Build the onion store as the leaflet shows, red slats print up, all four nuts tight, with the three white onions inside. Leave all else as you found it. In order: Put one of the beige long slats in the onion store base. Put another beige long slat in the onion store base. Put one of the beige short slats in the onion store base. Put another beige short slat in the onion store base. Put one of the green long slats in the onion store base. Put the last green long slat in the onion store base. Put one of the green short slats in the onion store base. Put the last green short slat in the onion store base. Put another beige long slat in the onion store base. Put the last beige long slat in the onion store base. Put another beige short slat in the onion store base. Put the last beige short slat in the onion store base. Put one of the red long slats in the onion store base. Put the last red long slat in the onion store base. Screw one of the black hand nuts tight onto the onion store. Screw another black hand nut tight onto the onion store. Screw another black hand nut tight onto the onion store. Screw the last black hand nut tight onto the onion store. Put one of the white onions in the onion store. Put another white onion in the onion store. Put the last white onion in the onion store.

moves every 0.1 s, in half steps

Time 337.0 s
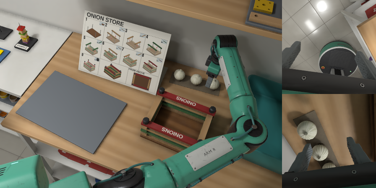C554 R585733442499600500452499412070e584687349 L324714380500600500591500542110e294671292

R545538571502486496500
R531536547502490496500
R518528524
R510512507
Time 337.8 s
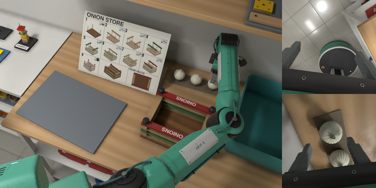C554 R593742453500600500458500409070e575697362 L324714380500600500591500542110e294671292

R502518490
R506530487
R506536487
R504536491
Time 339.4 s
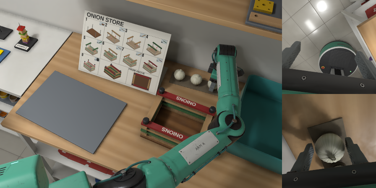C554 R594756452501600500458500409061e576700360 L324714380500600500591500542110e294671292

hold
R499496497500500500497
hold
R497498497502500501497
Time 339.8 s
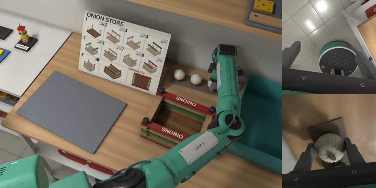C554 R594756452500600500458500409055e576700360 L324714380500600500591500542110e294671292

hold
R500496496500500500497
hold
R499496497500500500497
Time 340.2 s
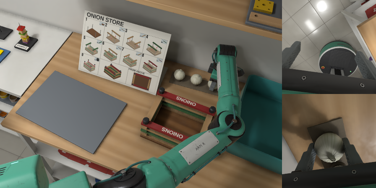C554 R594756452500600500458500409052e576700360 L324714380500600500591500542110e294671292

hold
R499494497500500500497
R499482497
R497464497
R487442490500500500497
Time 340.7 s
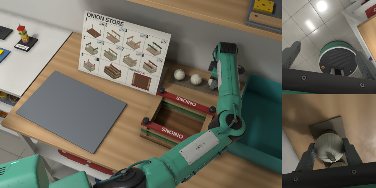C554 R594752452500600500458500409052e576699360 L324714380500600500591500542110e294671292

R474424479
R454420466
R441426451
R437436436
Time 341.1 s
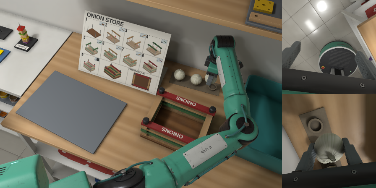C554 R584736444501600500458500409052e582691353 L324714380500600500591500542110e294671292

R437444425
R442454416
R445462409e527426431
R450470402e522428422
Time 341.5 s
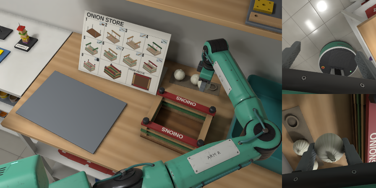C554 R572728427501600500459501409052e590675338 L324714379500600500591500542110e294671292

R453478400e517434424
R459484398
R461488397
R465496394
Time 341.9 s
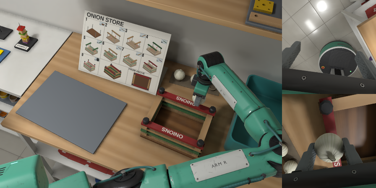C554 R564725406501600500459501409052e593660321 L324714380500600500591500542110e294671292

R469500396
R473514404e497464428
R479526420e498482446
R486534449e499492473
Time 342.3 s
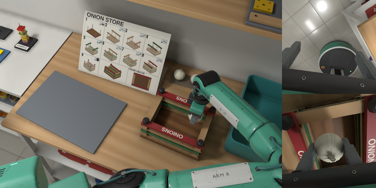C554 R559729390501600501459501409052e592652306 L324714379500600500591500542110e294671292

R494532475
R498520490
hold
hold
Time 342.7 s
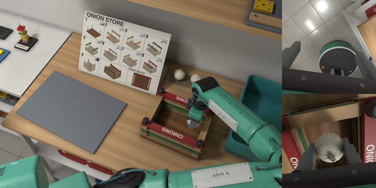C554 R559733387500600500459500409052e592652305 L324714380500600500591500542110e294671292

R499496497
R499500497
R498514499
R500534500
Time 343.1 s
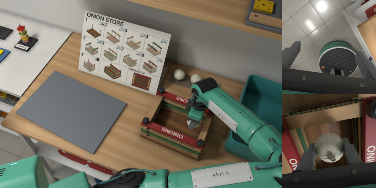C554 R559736387500600500459500409052e592652305 L324714379500600500591500542110e294671292

R500558500
R499574497
R499570497
R499554497e504520524
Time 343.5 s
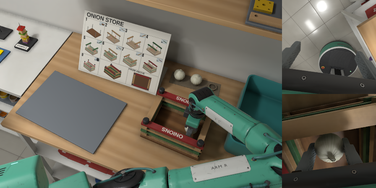C554 R559750388500600500459500409052e592654311 L324714380500600500591500542110e294671292

R500536496
R497522497
R499510497
hold
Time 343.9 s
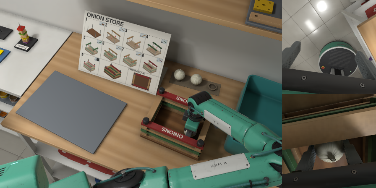C554 R559755387500600500459500409052e593656313 L324714380500600500591500542110e294671292

hold
hold
R499496497500500500518
hold
R499498497
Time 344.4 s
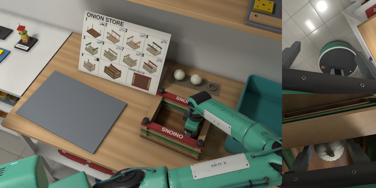C554 R559755387500600500459500409070e593656313 L324714380500600500591500542110e294671292

hold
R499490497
R499474497
R499452497
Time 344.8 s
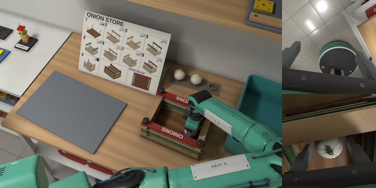C554 R559752388500600500459500409070e593656312 L324714380500600500591500542110e294671292

R501430498
R501416498
R500412500e499492473
R501420512
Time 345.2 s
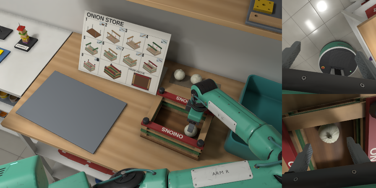C554 R559735388500600500459500409070e592652306 L324714379500600500591500542110e294671292

R506436531
R511458558
R515482582
R519500599
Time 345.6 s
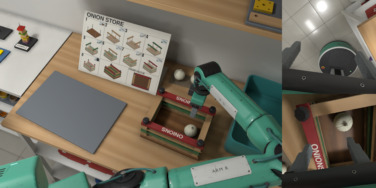C554 R561727401500600500459500409070e593656313 L324714380500600500591500542110e294671292

R519508603
R521510604
R519512603
R519518603503498499500
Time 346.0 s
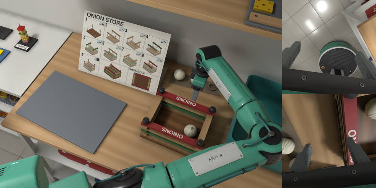C554 R565729421500600499459499409070e591669332 L324714380500600500591500542110e294671292

R519522603
R521524604
R521526604
R517530598
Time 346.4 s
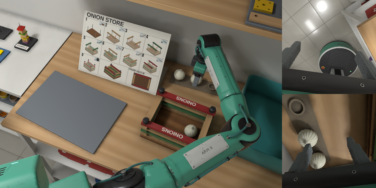C554 R570736445499600499459499409070e583690351 L324714380500600500591500542110e294671292

R514530590e431564589
R512526574
R510520551
R505514527
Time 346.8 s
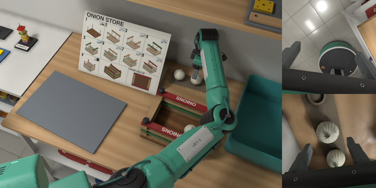C554 R572742459499600499459499409070e571700366 L324714380500600500591500542110e294671292

R504504511
hold
hold
hold
